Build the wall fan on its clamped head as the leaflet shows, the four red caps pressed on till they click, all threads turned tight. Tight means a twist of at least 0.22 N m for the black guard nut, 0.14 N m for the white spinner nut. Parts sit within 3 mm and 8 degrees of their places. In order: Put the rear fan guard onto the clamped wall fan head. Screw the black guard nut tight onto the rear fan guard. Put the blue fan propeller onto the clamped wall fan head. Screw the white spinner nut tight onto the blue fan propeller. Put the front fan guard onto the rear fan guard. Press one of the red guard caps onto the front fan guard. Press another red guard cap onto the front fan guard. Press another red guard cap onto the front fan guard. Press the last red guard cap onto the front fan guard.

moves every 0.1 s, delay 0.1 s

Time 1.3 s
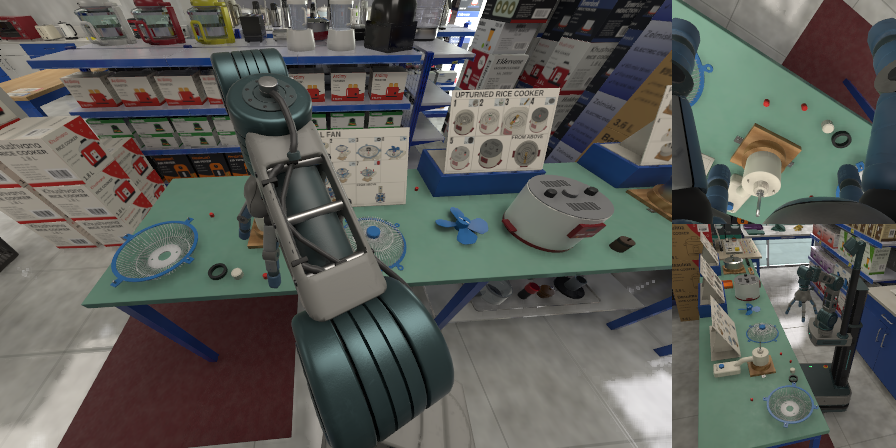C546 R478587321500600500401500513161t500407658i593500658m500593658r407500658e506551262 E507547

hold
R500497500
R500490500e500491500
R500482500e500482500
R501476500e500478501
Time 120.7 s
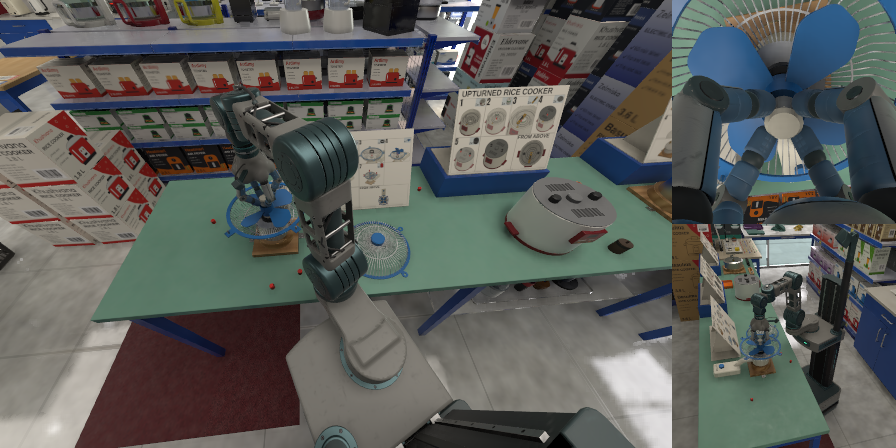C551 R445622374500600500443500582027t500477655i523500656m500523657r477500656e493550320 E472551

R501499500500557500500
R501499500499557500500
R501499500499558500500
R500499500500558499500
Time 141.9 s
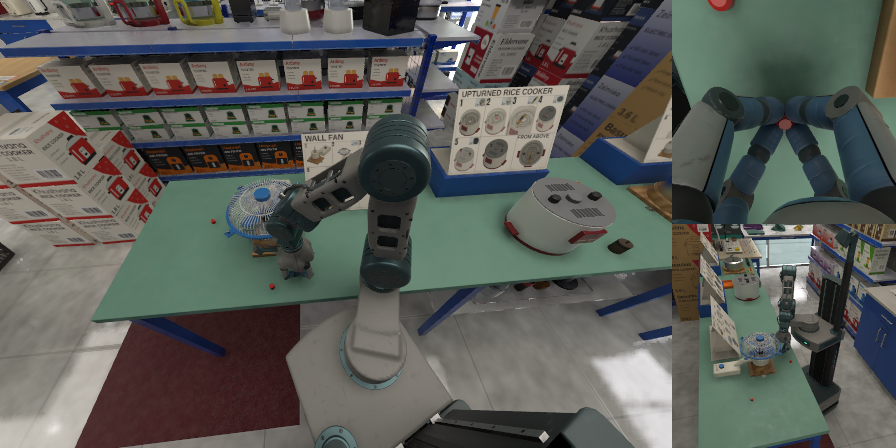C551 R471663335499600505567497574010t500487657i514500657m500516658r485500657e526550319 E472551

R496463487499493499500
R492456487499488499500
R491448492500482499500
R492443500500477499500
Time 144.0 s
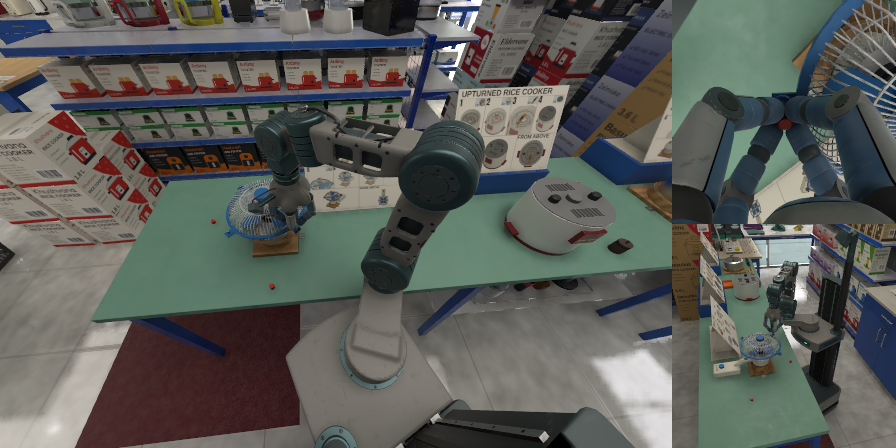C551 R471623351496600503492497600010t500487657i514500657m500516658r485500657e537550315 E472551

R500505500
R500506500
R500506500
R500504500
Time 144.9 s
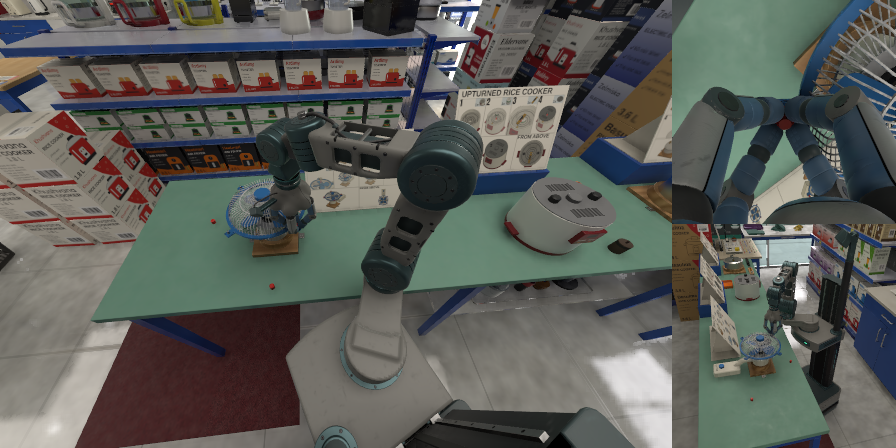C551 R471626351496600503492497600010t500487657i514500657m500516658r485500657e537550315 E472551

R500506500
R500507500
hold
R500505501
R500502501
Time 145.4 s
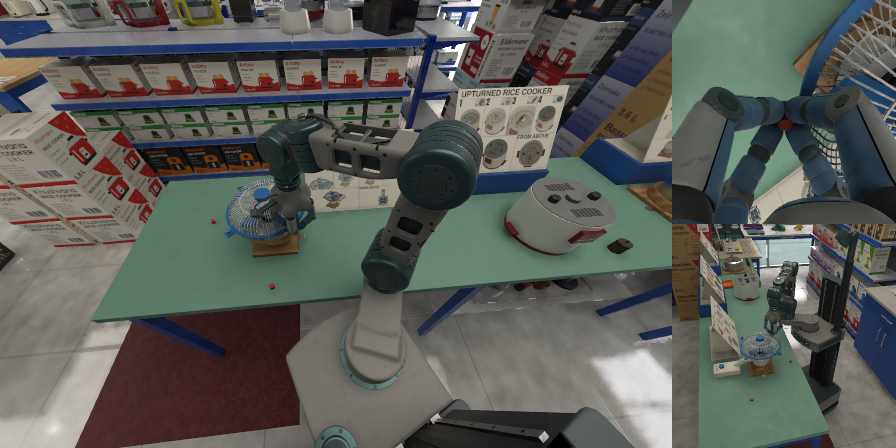C551 R471627351495600503492496600010t500487657i514500657m500515657r485500657e536550315 E472551

R500499500
R500497500
R500496500
R500496500
hold
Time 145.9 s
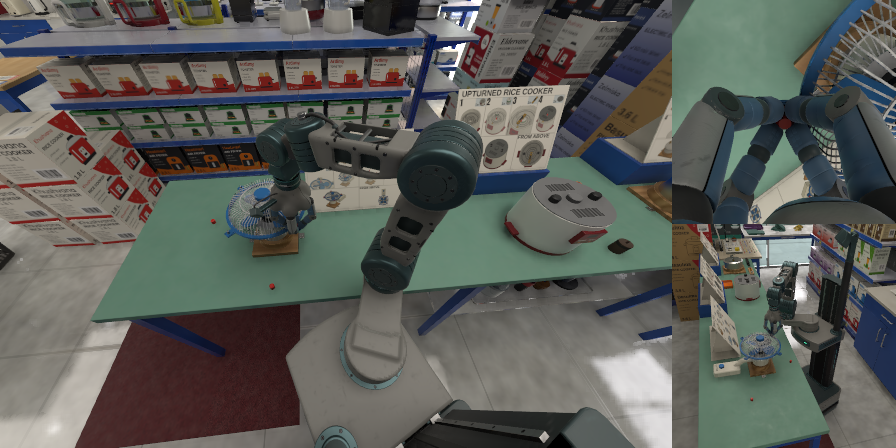C551 R471626351496600503492497600011t500486657i514500657m500516657r485500657e537550315 E472551

R500496500
hold
Rt500508496i487500493m499485492r513500493
R500498500t500503499i496500498m500495498r505500498
R500499500t500499500i501500500m500501500r499500500
R500498500t500497500i503500500m500503500r497500500
R500497500t500495499i505500499m500505499r495500499
R500493500t500494499i505500499m500505499r494500499
R501490500i504500500m500503500r497500500
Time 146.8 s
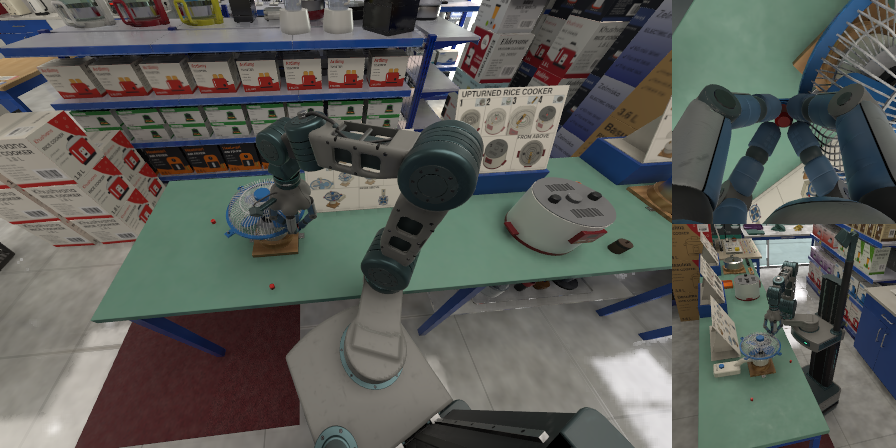C551 R471625351495600503493496600017t500483657i518500657m500519658r482500657e537550315 E472551

R501492500t500498501i502500501
hold
hold
hold
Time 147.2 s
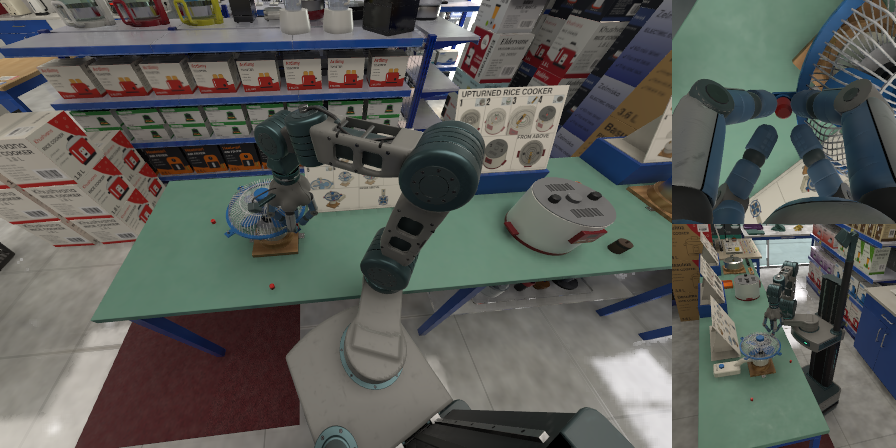C551 R471622351496600503492497600025t500478658i522500657m500522658r478500657e537550315 E472551

R499496496t500494500i506500500m500505500r494500500
R497493491t500486500i514500500m500513500r486500500
R492493481500499499500
R489497471i508500500r492500500
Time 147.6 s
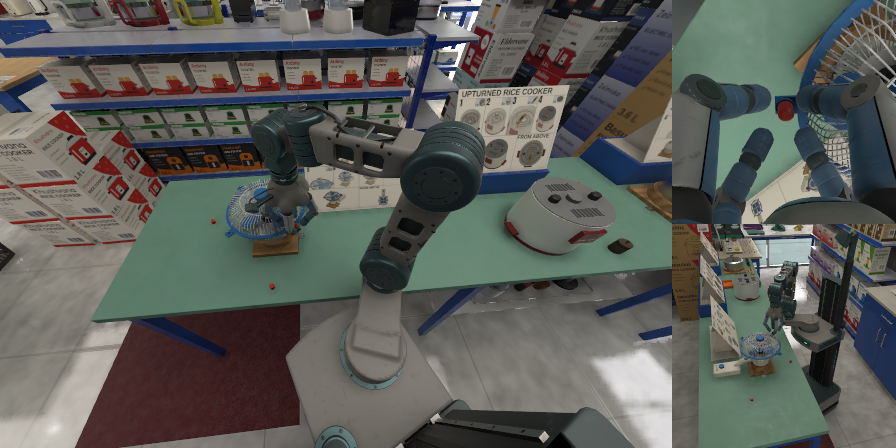C551 R470620348496600503492497600042t500469658i530500658m500530658r470500657e537550314 E472551

R486508460499500499500
R484519454
R483532455498500499500
R483543461498500499500
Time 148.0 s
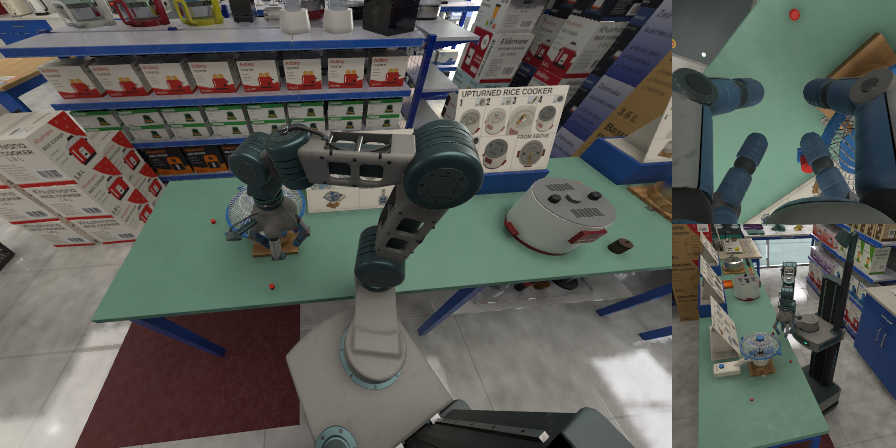C551 R463628329498600502492497600051t500465658i535500658m500535658r465500657e535550317 E472551

R481550472498500499500
R479551483498500499500
R478547495
R479539504499500500500
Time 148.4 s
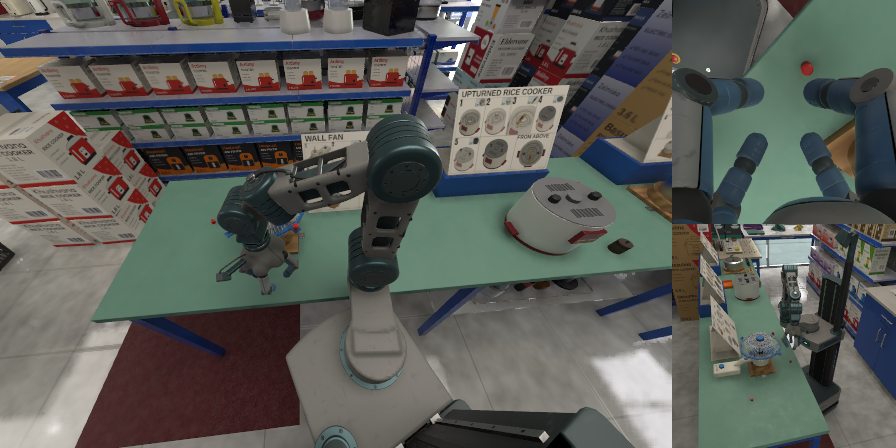C551 R456646321500600501492499600051t500465658i535500658m500535658r465500657e523550318 E472551

R483527509
R488517509
R494508506
hold
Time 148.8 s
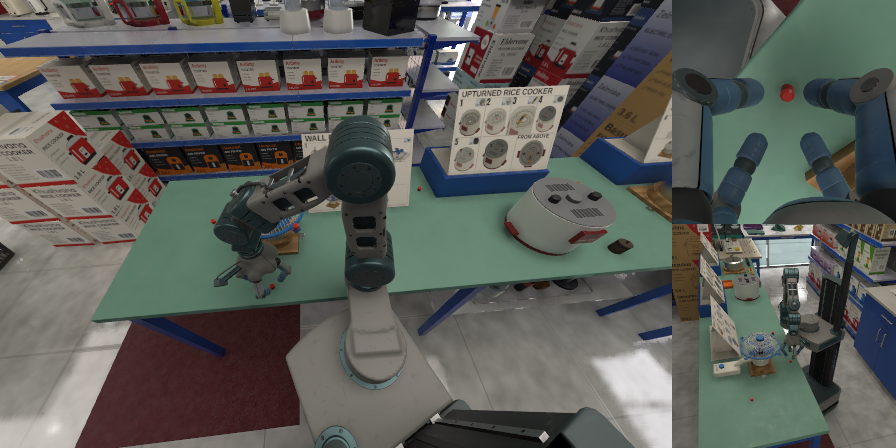C551 R450657324500600500492500600051t500465658i535500658m500535658r465500657e509550319 E472551

hold
hold
R500505501t500506500i494500500m500495500r505500500
R500510501
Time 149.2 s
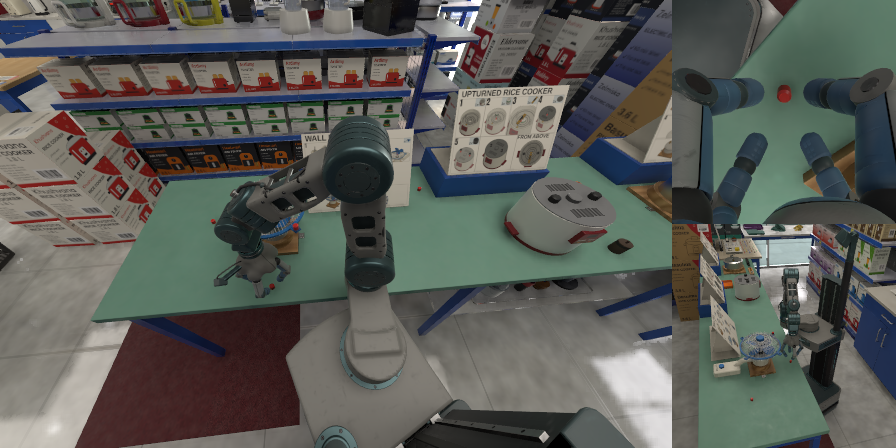C551 R449657324500600500492500600051t500465658i535500658m500535658r465500657e509551319 E472551

R500516501t500506500i494500500m500495500r505500500
R500520501t500506500i494500500m500495500r505500500
R500520500t500506500i494500500m500495500r505500500
R500518500t500506500i494500500m500495500r505500500
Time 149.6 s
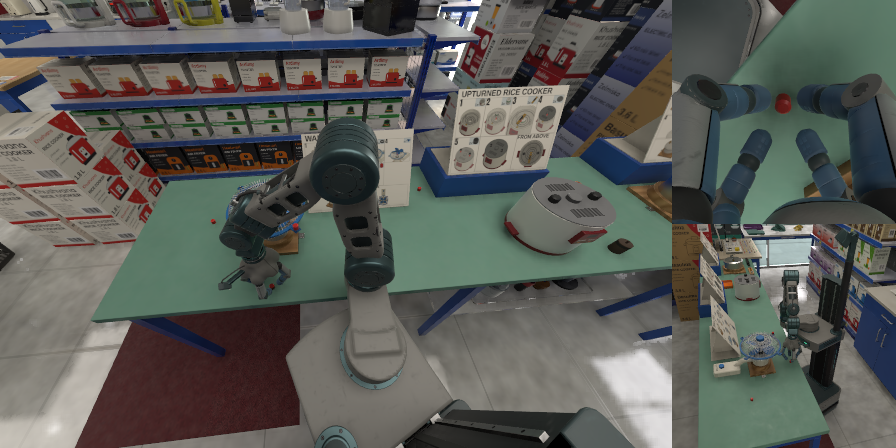C551 R449665324500600500492500600034t500474658i526500658m500527658r472500657e503552320 E472551

R501513500t500506500i494500500m500495500r505500500
R501508500t500506500i494500500m500495500r505500500
R500503500t500506500i494500500m500495500r505500500
Rt500506500i494500500m500495500r505500500
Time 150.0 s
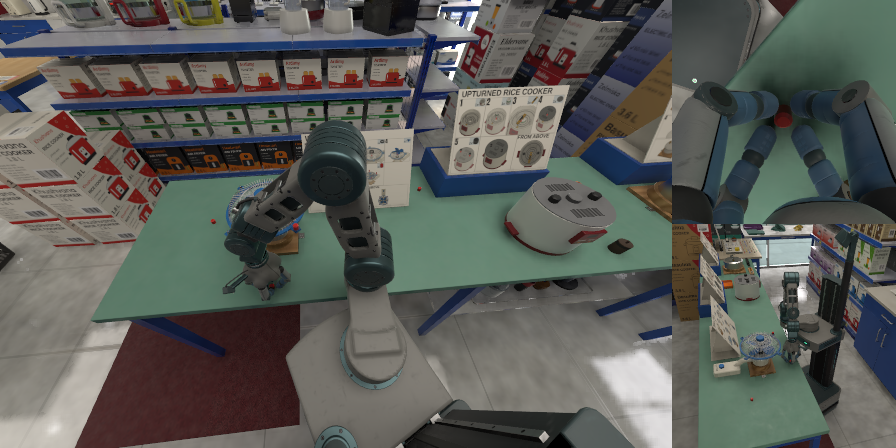C551 R449669324500600500492500600022t500481658i520500658m500522658r478500657e500553320 E472551

Rt500506500i494500500m500495500r505500500
Rt500506500i494500500m500494500r505500500
Rt500502499i494500499m500499499r505500500
Rt500503499i497500499m500497499r501500500
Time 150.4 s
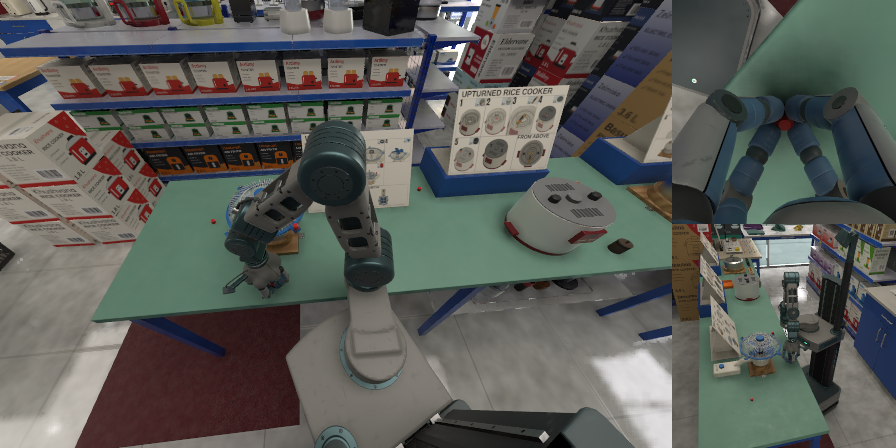C551 R449669324500600500492500600013t500487659i515500659m500518659r483500658e500553320 E472551

Rt500507496i491500495m500490495r507500496
Rt500512494i484500491m500483492r514500492
Rt500514492i481500488m500480489r518500489
Rt500513493i481500489m500480489r517500490
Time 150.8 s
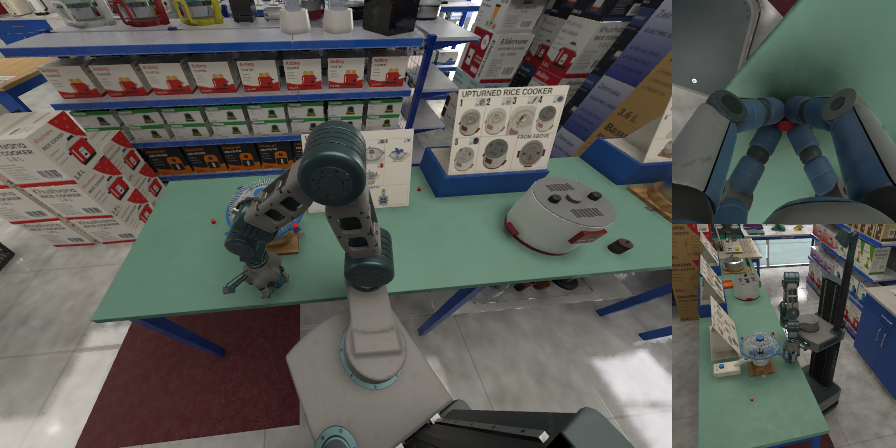C551 R449669324500600500492500600010t500488658i513500658m500517658r484500657e500553320 E472551

hold
R500497500
R500493500
R500488500
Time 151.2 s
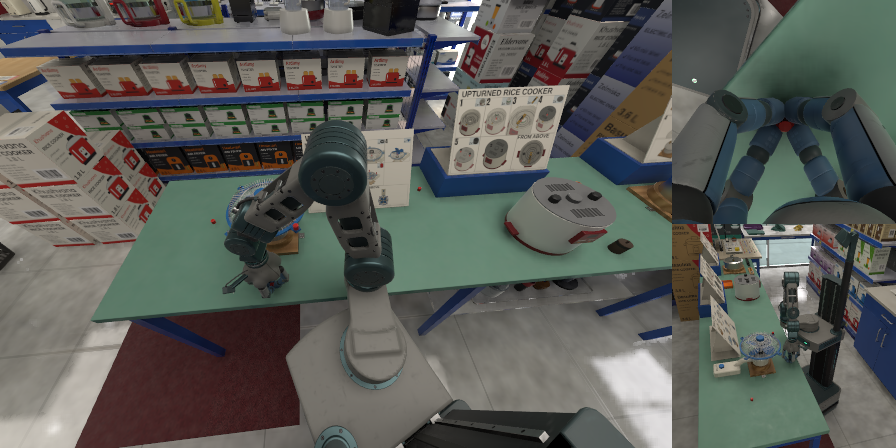C551 R449668324500600500492500600010t500489657i513500657m500517658r484500657e501552320 E472551

R499483500
R499478498
R497473496
R493467494
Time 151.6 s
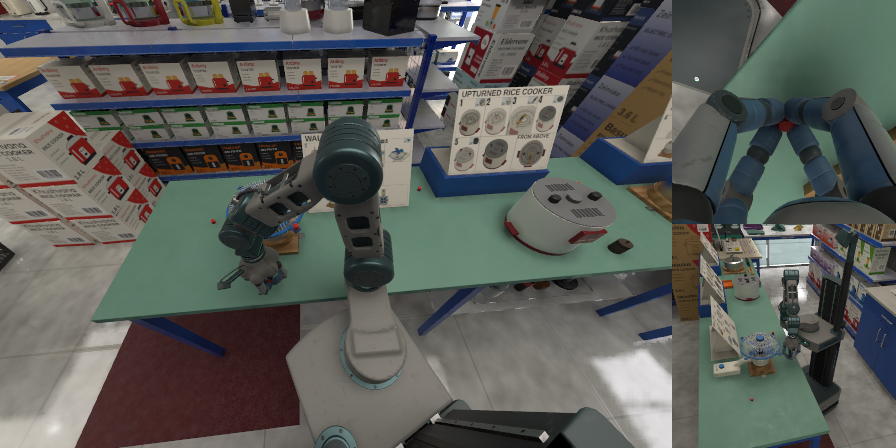C551 R449660324499600500492500600010t500489657i513500657m500517658r484500657e505551319 E472551

R488461494
R483457497
R479454502
R476453512
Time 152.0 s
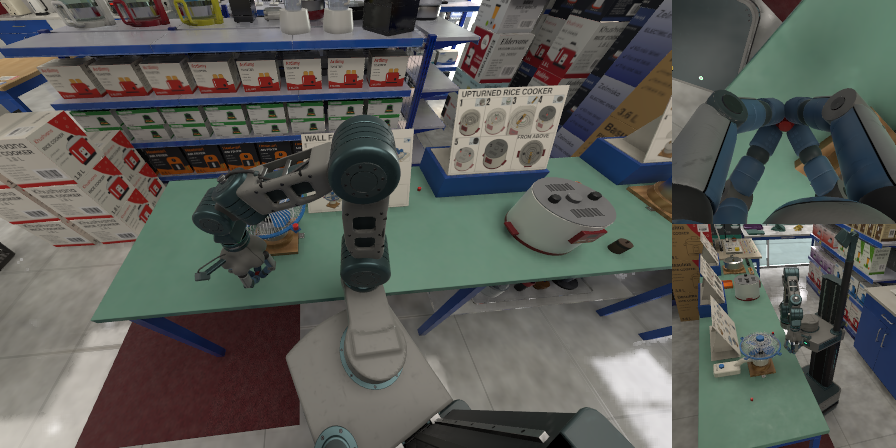C551 R443643322499600500492500600010t500489657i513500657m500517658r484500657e510550318 E472551

R476453521
R475457530
R475463534
R475474536
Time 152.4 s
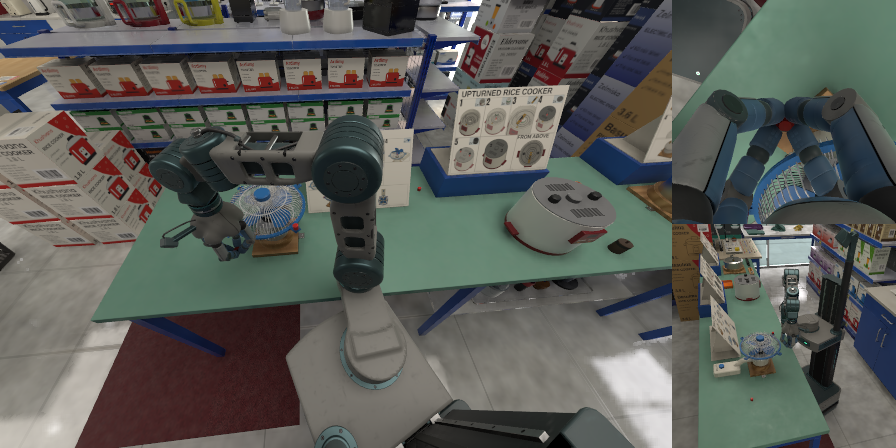C551 R432622334500600500492500600010t500489657i513500657m500517658r484500657e503551320 E472551

R476486534e472508512
R480498528
R485507521
R491510511
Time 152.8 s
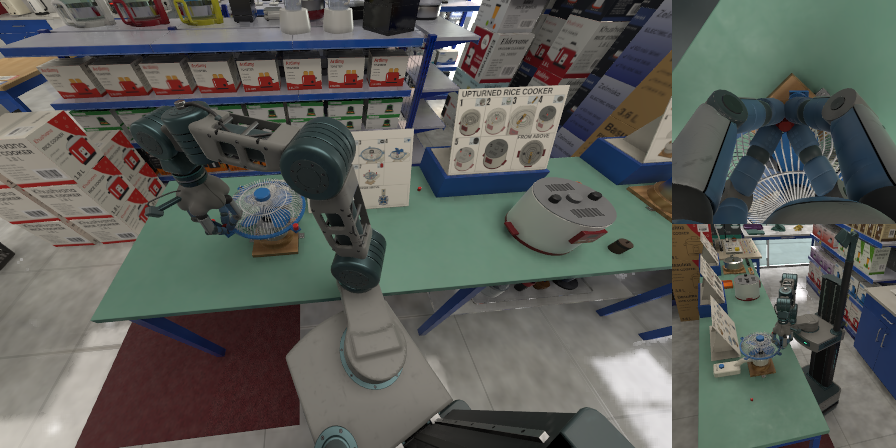C551 R424619345500600500492500600010t500489657i513500657m500517658r484500657e494553323 E472551

R496510504
hold
hold
hold
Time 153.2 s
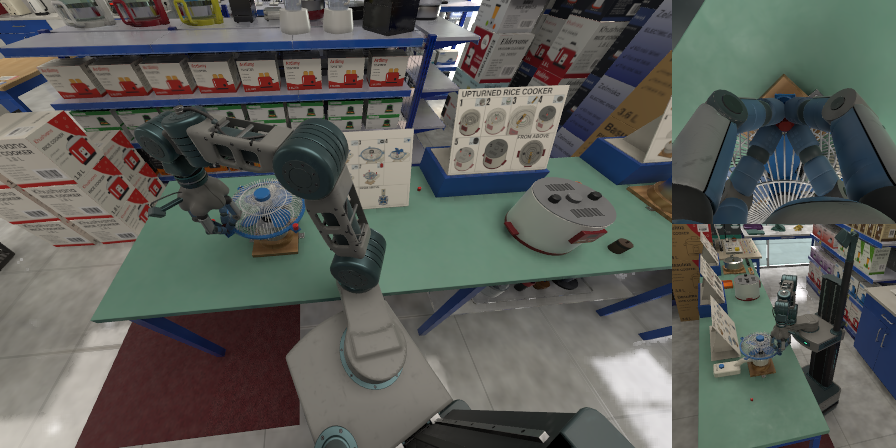C551 R423622347500600500492500600010t500489657i513500657m500517658r484500657e492554325 E472551

R500501500500499500500
R500503500t500512494i482501489r517501491
R500504500i482501489r517501491
R500504500i482501489r517501491
R500505500t500510495i485501492m500482491r514501493
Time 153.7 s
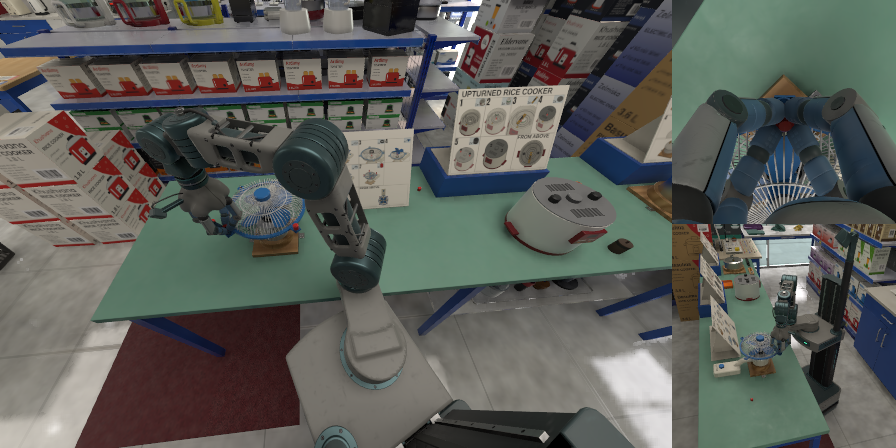C551 R423623347500600500491500600010t500488658i513500657m500517658r484500657e491554325 E472551

R500506500i485501492r514501493
R500506500i485501491m500482490r514501492
R500504500i484502491r514502492
R500502500i484502491r514502492
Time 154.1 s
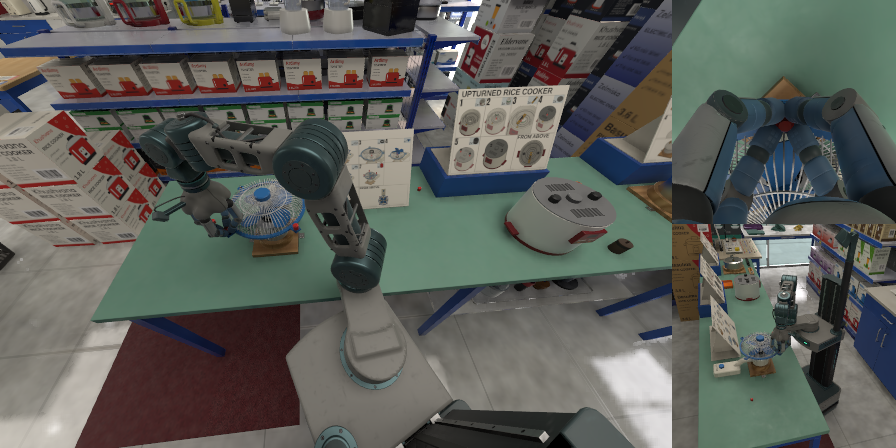C551 R423625347500600500491500600010t500488658i513500658m500517658r484500657e491554325 E472551

Ri484502492r514502493
Ri484502492r514502493
Ri484502491r514502493
Ri484502491r514502493
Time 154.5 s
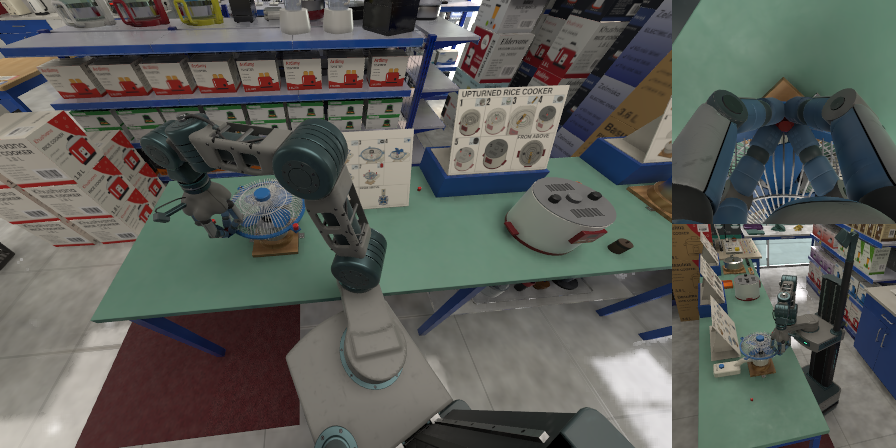C551 R423626347500600500491500600010t500488658i513500658m500517658r484500657e491554325 E472551

R500503500i484502491r514502493
R500506500i484502491r515502493
R501506500i484502490r515502492
R501507500t500512494i482502489m499480489r517502491
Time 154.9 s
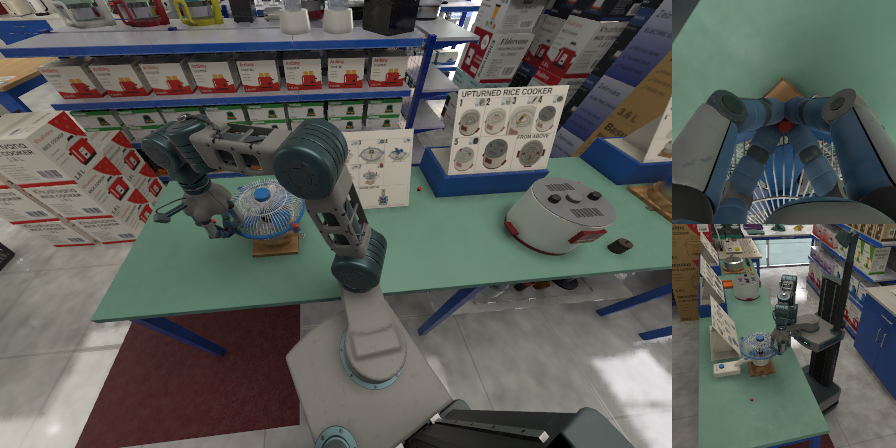C551 R422627347499600500491500600010t500488658i513500657m500517657r484500657e491554325 E472551

Ri482502490r517502491
Ri482502490r517502491
R500503500i482502490m499480489r517502491
R500500500i482502490m499480489r517502491
R500498500i482502490m499480489r517502491
R500496500i482502490m499480489r517502491
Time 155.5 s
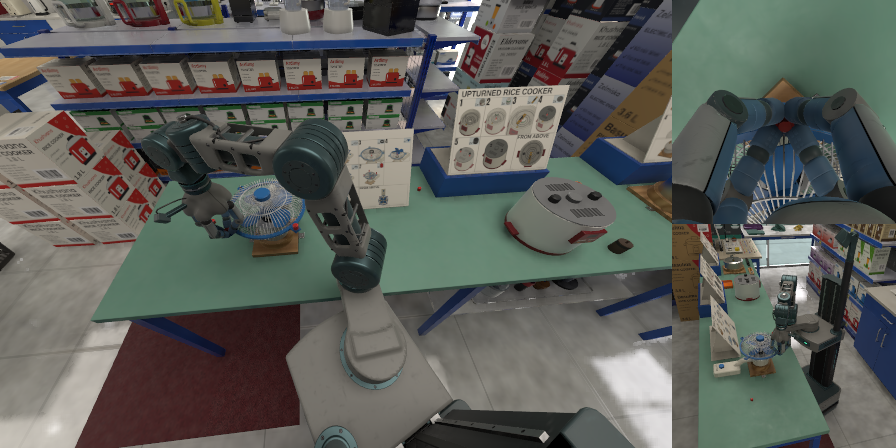C551 R423626347500600500491500600010t500488658i513500657m500517657r484500657e491554325 E472551

R500496500i482502490m499480489r517502491
Ri482502490m499480489r517502491
Ri482502489m499480489r517502490
Ri482502489m499480489r517502490
Rt500509495i486502492m499484492r513502493
R500498500t500503499i495501498m500495498r505501498
R500499500t500499500i501500500m500501500r499500500
R501498500t500497500i503500500m500503500r497500500
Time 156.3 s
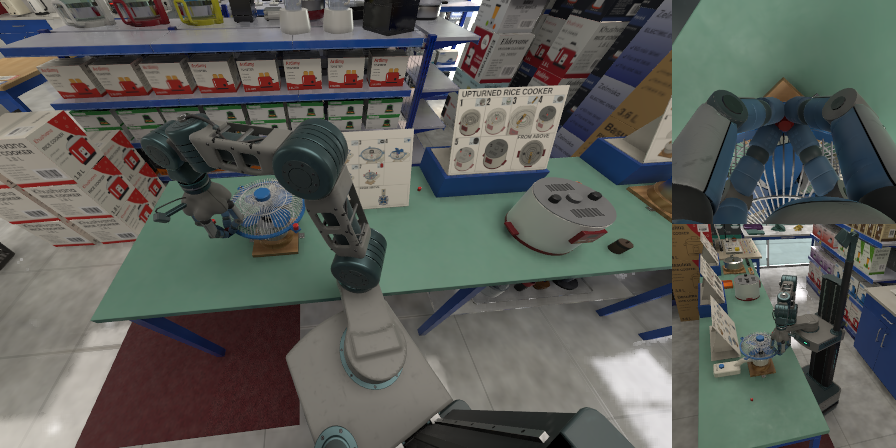C551 R423626347500600500491500600012t500487658i514500658m500518658r483500657e491554325 E472551

R500497500t500495499i505500499m500505499r495500499
R500492500t500490499i508500499m500507499r493500500
R501490500t500493500i506500500m500503500r496500501
R501493500t500497500i503500500m500499500r500500501
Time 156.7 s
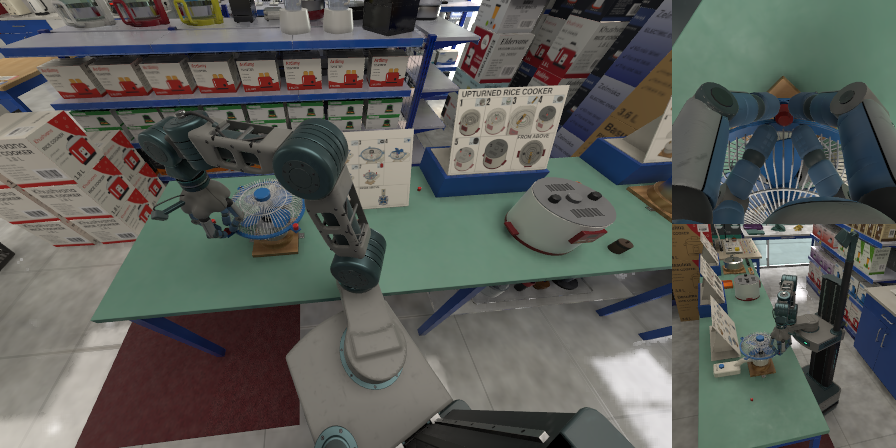C551 R423623347500600500491500600027t500478658i521500657m500524657r477500657e492554325 E472551

Rr502500500
hold
R500500500
R500499500t500494500i506500500m500506500r494500500
R498496501501500502500t500487500i514500500m500513500r487500500
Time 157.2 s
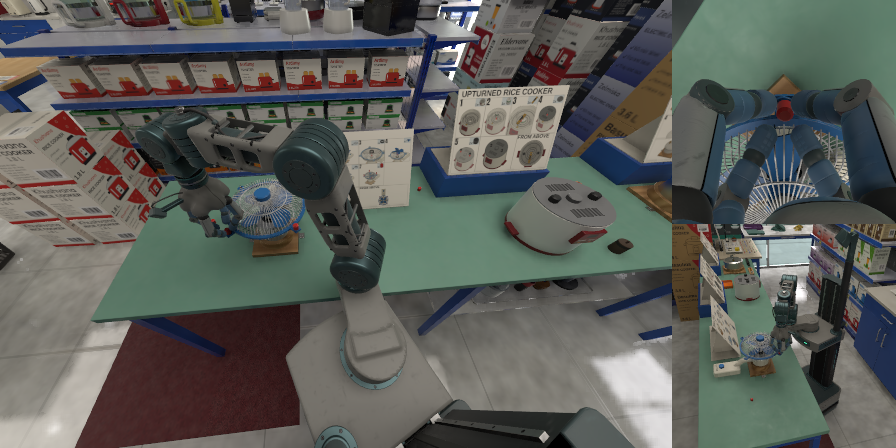C551 R423622347500600500491500600025t500478658i521500657m500522657r478500658e492554325 E472551

R494492502502500505500t500488500
R487488505503500510500
R478487510505500515500
R466491516508500521500
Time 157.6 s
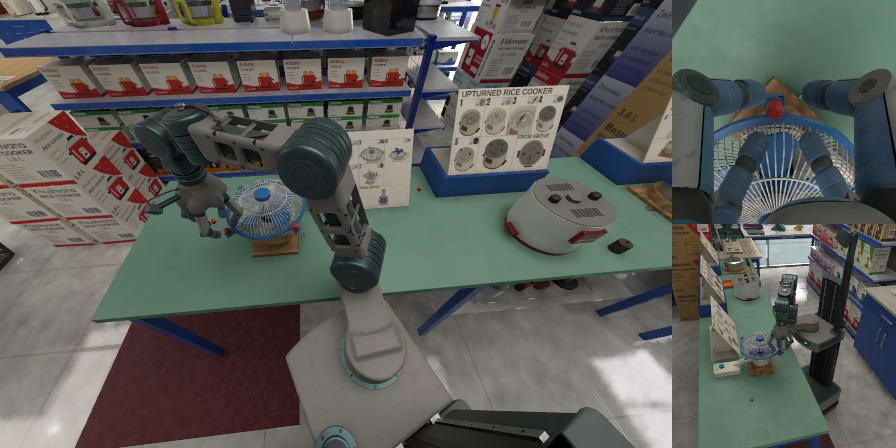C551 R420619348492600503492497600050t500466658i534500657m500534657r466500658e493553324 E472551

R458496521511500525500
R454503526512501525500
R455512530512501522500
R459521533509500514500
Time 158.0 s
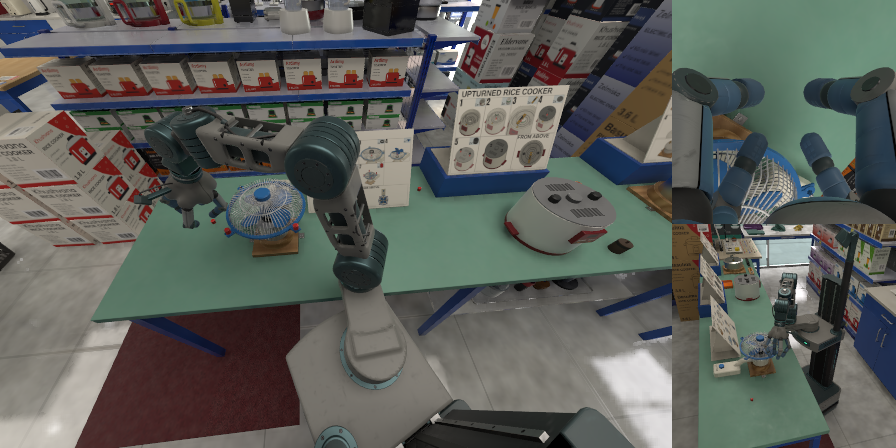C551 R402617357461591516496481598051t500465658i535500657m500535657r465500658e495553324 E472551

R465528536506500505500
R472534539501501494500
R478540540497501486500
R483545539493501482500
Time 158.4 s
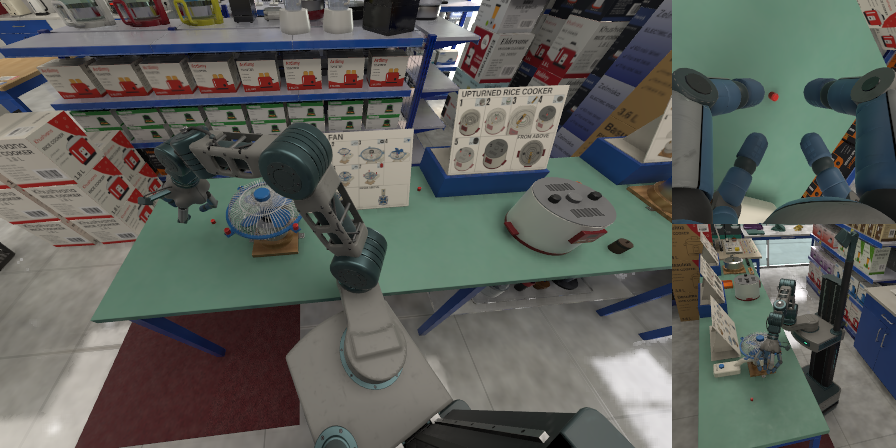C551 R386630374458588523497474596051t500465658i535500657m500535657r465500658e475562333 E472551

R486546536492501480500
R489544529492501483500
R491539520494500487500
R495529513497500492500
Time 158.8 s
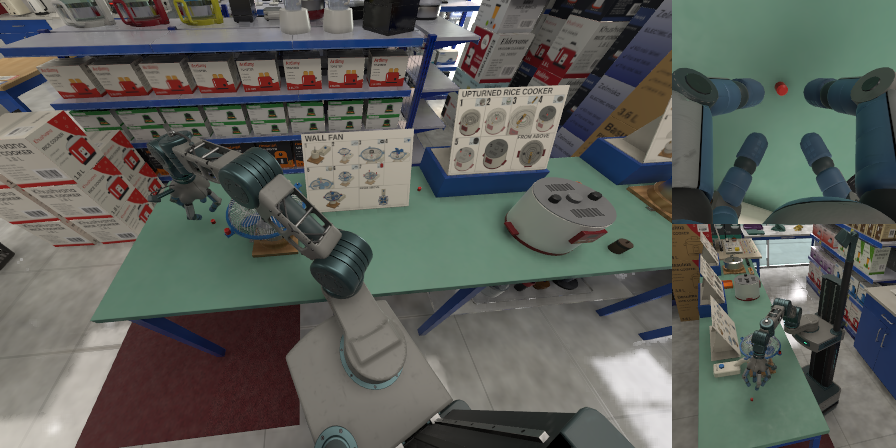C551 R381650388483598512493487599051t500465658i535500657m500535657r465500658e452583343 E472551

R497519506499500497500
R499509502500501499500
hold
R499500500500500500500
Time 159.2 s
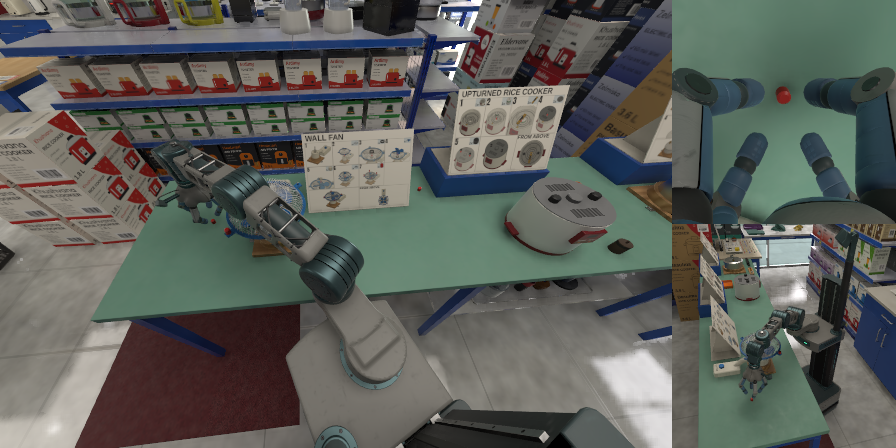C551 R380657390489599509492490599051t500465658i535500657m500535657r465500658e447589344 E472551

hold
hold
hold
hold
R500505501t500505500i495500500m500495500r505500500
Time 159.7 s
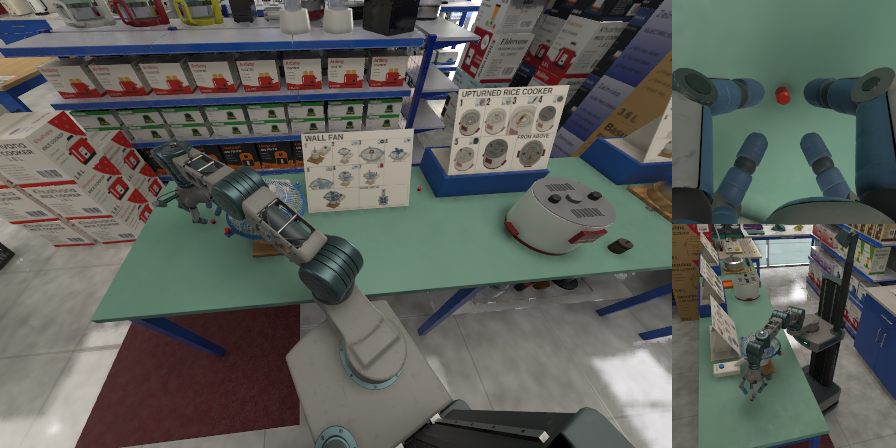C551 R380657390488599509492490599051t500465658i535500657m500535657r465500658e447589344 E472551

R500510502
R500516503t500505500m500495500r505500500
R499520504t500505500i495500500m500495500r505500500
R499521504t500505500m500495500r505500500
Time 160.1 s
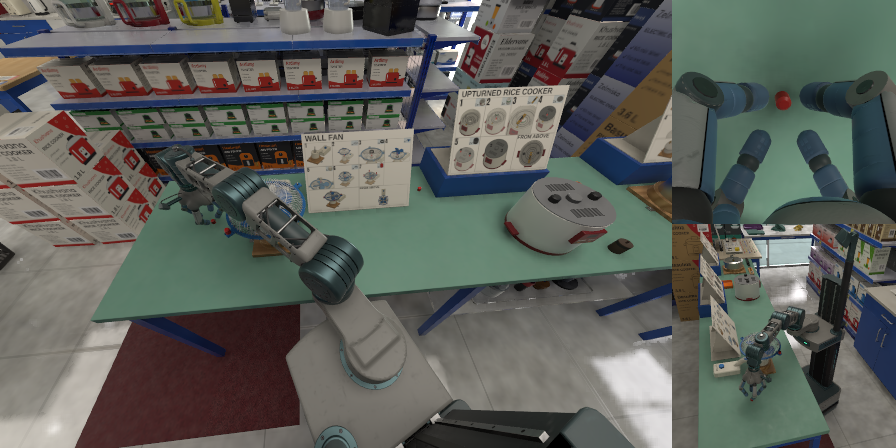C551 R380663391489599509492490599039t500471658i530500657m500529657r471500658e447592345 E472551

R498518502t500505500i495500500m500495500r505500500
R498513501t500505500i495500500m500495500r505500500e500509502
R499507501t500505500i495500500m500495500r505500500
R500503501t500505500i495500500m500495500r505500500
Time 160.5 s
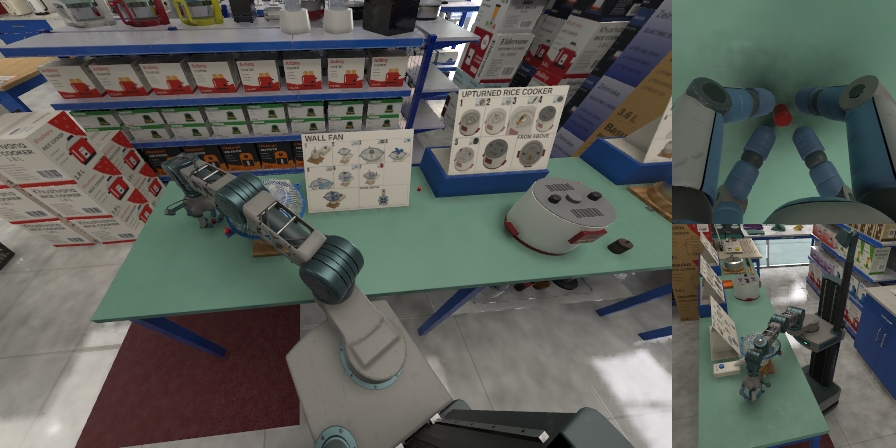C551 R379669392489599509492490599026t500478658i524500657m500523657r477500658e446596346 E472551

Rt500505500i495500500m500495500r505500500
Rt500505500i495500500m500495500r505500500
Rt500506500i495500500m500495500r505500500
Rt500506500i495500500m500495500r505500500
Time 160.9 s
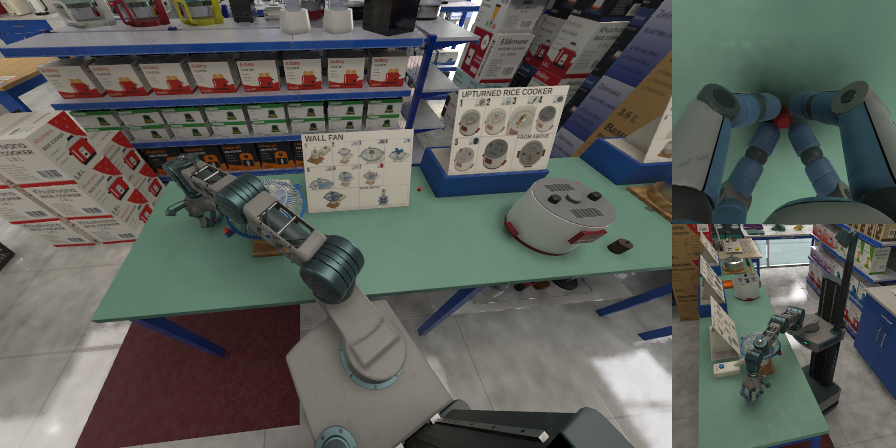C551 R379669392488599509492490599016t500483658i519500657m500518657r482500658e446596346 E472551

Rt500501500i495500500m500499500r506500500
Ri495500500m500500499r500500499
Rt500505498i496500498m500494497r505500497
Rt500510495i490500494m500487494r512500493
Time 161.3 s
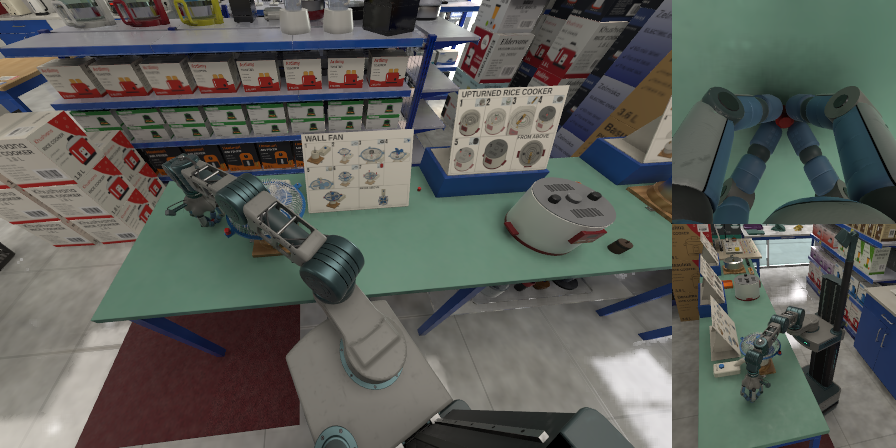C551 R379669392488599509492490599013t500485658i515500658m500517658r484500658e446596346 E472551

Rt500511495i488500493m500485493r515500493
hold
R501497500
R502493499
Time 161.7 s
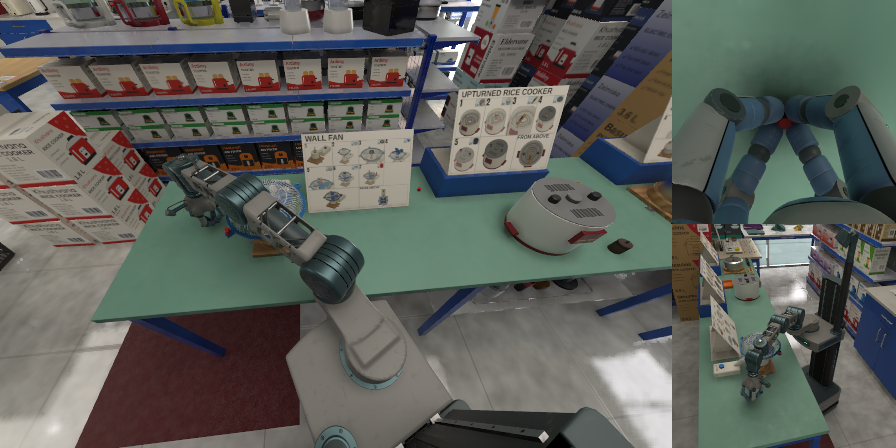C551 R379669392488599509492490599011t500487658i515500657m500516657r485500658e446596346 E472551

R504484498
R507474497
R512463497
R517455497
